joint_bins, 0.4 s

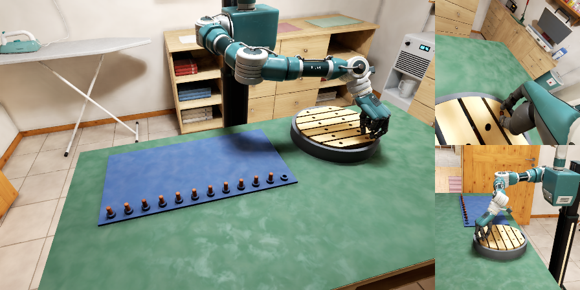R joints 85 -7 -93 71 53 -64 62, 571 269 84, 2 1 -100, 90 43 2, 13, tips 14 29 124, 23 52 126, 6 60 126, -10 40 62, -22 40 56. Torso joints 651. Base. Camera 1127 -379 586, -78 17 -61, 24 97 -4

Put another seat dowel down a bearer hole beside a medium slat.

137 163 132 165 131 115 138 74 129 129 128 128 131 127 128 130 127 128 128 129 128 128 129 125 128 128 128
